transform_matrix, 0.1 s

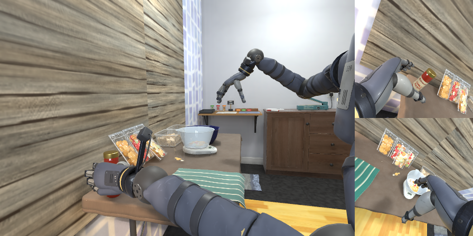R 486 -358 293, 0 0 -100, 100 0 0, 96, tips 15 -12 123, 21 106 124, 4 106 125, -13 107 122, -28 104 102. L 680 231 131, 53 -80 -26, -84 -53 -8, 94, tips 15 8 124, 21 -101 126, 4 -101 126, -12 -102 122, -28 -101 104. Camera 257 674 337, 45 -89 -12, -90 -44 -3
right matrix: 0.000 1.000 0.000 0.486 1.000 0.000 0.000 -0.358 0.000 0.000 -1.000 0.293; gripper: 0.096; thumb: 0.015 -0.012 0.123; index: 0.021 0.106 0.124; middle: 0.004 0.106 0.125; ring: -0.013 0.107 0.122; little: -0.028 0.104 0.102
left matrix: 0.076 -0.842 0.534 0.680 -0.260 -0.533 -0.805 0.231 0.963 -0.078 -0.260 0.131; gripper: 0.094; thumb: 0.015 0.008 0.124; index: 0.021 -0.101 0.126; middle: 0.004 -0.101 0.126; ring: -0.012 -0.102 0.122; little: -0.028 -0.101 0.104

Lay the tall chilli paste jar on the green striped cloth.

right matrix: 0.001 1.000 0.000 0.485 1.000 -0.001 0.000 -0.358 0.000 0.000 -1.000 0.293
left matrix: 0.048 -0.789 0.612 0.696 -0.135 -0.612 -0.779 0.231 0.990 -0.046 -0.136 0.116; thumb: 0.015 0.008 0.125; index: 0.021 -0.101 0.125
